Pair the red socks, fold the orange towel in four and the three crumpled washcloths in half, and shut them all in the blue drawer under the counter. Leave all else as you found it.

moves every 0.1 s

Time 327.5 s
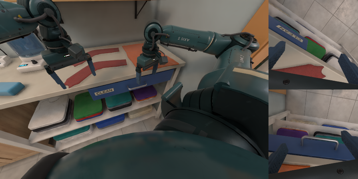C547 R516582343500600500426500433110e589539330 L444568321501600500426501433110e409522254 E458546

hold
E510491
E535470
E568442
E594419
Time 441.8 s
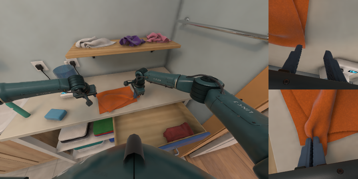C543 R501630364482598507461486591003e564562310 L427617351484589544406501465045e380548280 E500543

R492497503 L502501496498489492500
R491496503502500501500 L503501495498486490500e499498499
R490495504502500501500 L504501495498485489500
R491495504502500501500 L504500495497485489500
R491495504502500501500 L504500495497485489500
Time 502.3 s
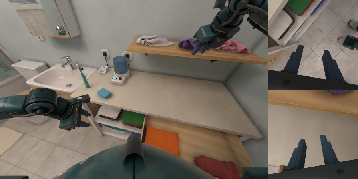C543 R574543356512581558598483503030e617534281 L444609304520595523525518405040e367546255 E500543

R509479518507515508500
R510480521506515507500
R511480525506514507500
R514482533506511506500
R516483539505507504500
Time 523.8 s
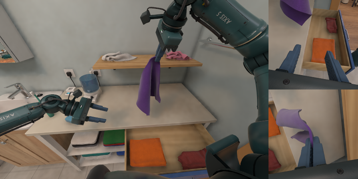C536 R525536349488590542493457590003e594524313 L465595322587547513508514401050e376557252 E481536

Le501474506
L500500500500500499500e502476506
Re500499500 L500499500e504477506
Le505477507
Le506476507
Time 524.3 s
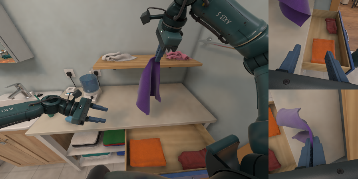C536 R525536349488590542493458590003e594524313 L465595322588546513508514401050e377544255 E481536

Le506477506
Le508479508
R500501500499502501500 L501500500499499500500
R500501500499505501500 L501500500499497500500
R500501499499507502500 L501500498499495500500
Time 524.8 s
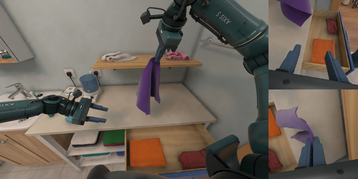C536 R525536349489590541496458591003e593524313 L465595322587547515510513401050e380536257 E481536

R500501498499509503500 L500500497498494500500
R501502498498511503500e502496497 L501500498498493499500
R501502499498511503500 L501500499498493499500
R500501499498511503500e501493496 L501500499498493500500
R500501498499511504500 L502500498498493500500
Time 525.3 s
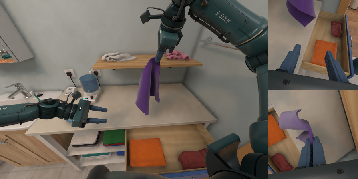C536 R525537348492591540515461591003e594522312 L466595321585547524522510403050e378535254 E481536

R500501498499512504500 L503500498498493499500
R501502499498512504500 L503500499498493499500
R500503499498511503500 L502500499498493500500
R500503499498511503500 L503500499498493500500
R500502498499511503500 L503500499498493500500
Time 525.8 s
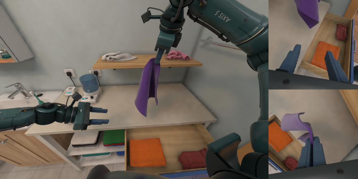C536 R525538348494592540536465587003e593521312 L467595320582547533534506406050e377534253 E481536

R500501499499511504500 L503500499498493499500
R500502499499511504500 L504500499498493499500
R500502499498511503500 L504500500498493499500
R500502499498511503500 L504500500498493500500
R500502499498512503500e500494498 L503500500498493500500
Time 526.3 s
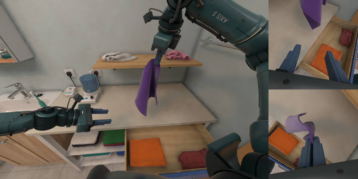C536 R525539347496592538554470578003e593521312 L469595320578547541546502411050e377533252 E481536

R500502499499511503500e502491495 L504500500498493500500
R500501499499511503500 L504500501498493500500
R500501499499511503500 L504500501499493500500
R501502499499512503500 L504500501500493500500
R500502499500512503500 L504500501500493500500
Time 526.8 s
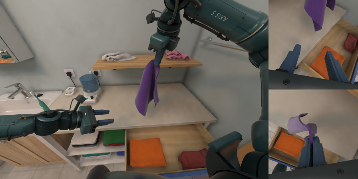C536 R525540347499593537571475566003e592519311 L471595320572549550557500418050e378532254 E481536

R500501499500511502500 L505500501500493500500
R500501500499511502500 L506500501500492500500
R501501500499512502500e498492497 L506500501500492500500
R501501499500512502500e499489495 L506499502500492500500e503505506
R500501499500511502500 L507499501500493500500
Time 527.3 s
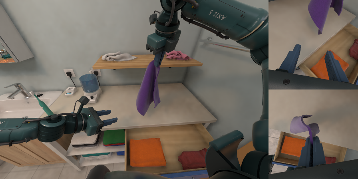C536 R526540346503593536584478550003e591516310 L474595321564549559568500426050e380533257 E481536

R500501499500511502500 L507500501499493500500
R500502500499512502500 L508500502500493500500
R500501499499512502500 L509501502500492500500
R500502499499511502500e498496499 L509500501500492500500
R500502499500511502500e499492496 L509500501500493500500
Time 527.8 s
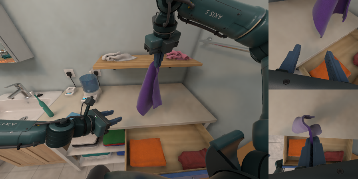C536 R525541346506594534593482533003e590515311 L478595321555549567577500436050e383535262 E481536

R501502499500512502500e499490495 L510500501500493500500
R500502500500512502500 L511500502500492500500
R500502500500512502500 L511500502500492500500
R500503500499511502500 L512500502500493500500
R500504499499511502500 L513500502499493500500
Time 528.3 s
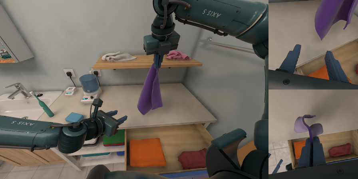C536 R526543346510594532598485513003e589512310 L484596322546549574585500447050e390537270 E481536

R500505499500512502500 L514500503499492500500
R500507499500512502500 L515502504500491500500
R500510500500510502500 L516504506500491500500
R500513500501508502500 L515505508500492500500
R501512500501506501500 L513505508500494500500
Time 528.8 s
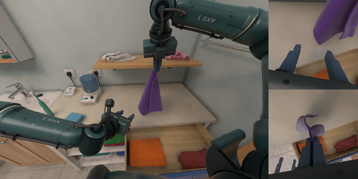C536 R525547345512595530599489494003e588513311 L491597325534550580592500460050e403541280 E481536

R501509500500504501500 L510504506500495500500
R500504500e500498498 L505502503
R500501500500501500500
hold
hold
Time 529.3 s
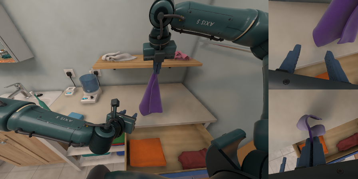C536 R526549345513595529599490490003e589512310 L494598326531550581594500465050e407542283 E481536

R500500500
hold
hold
hold
hold
